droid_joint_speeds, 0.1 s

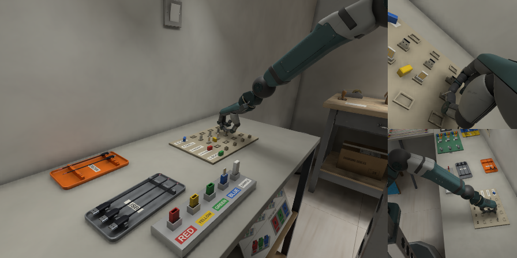R joints 97 39 95 6 0, 1 -644 20, -1 -5 -100, -11 -99 5, 0, tips 18 37 106, 19 51 107, 7 44 71. Torso joints 517. Base. Camera 706 -220 328, -72 -60 -35, -66 75 5

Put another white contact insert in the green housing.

[0.00, -0.05, -0.02, 0.07, 0.00, 1.00, 0.000, 0.000, 0.000, 0.000, 0.000, 0.000, 0.000, 0.000, -0.011, 0.000, 0.000, 0.000, 0.00]
